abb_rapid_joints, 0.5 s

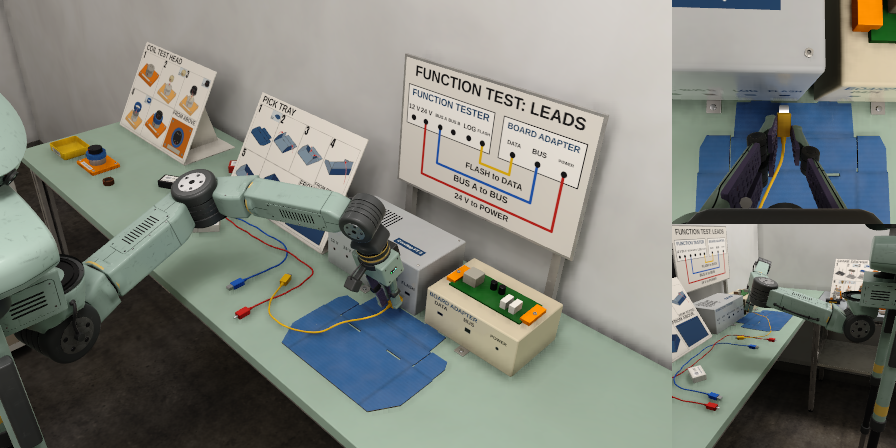R joints -15 105 85 86 94 88 108, 795 -280 66, 35 -2 -93, 0 -100 2, 16. Torso joints 583. Base. Camera -4 -968 909, 58 62 -53, 73 -68 0
MoveAbsJ [-14.9,105.4,85.0,86.2,94.3,88.3,107.7], vmax, fine, tool0;
g_MoveTo 16.0;
Set_torso [583.1];
Set_base [0.0,0.0,0.0];

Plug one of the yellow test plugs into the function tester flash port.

MoveAbsJ [-14.3,103.6,83.0,79.3,89.6,88.9,113.2], vmax, fine, tool0;
g_MoveTo 0.5;
Set_base [0.0,0.2,0.0];
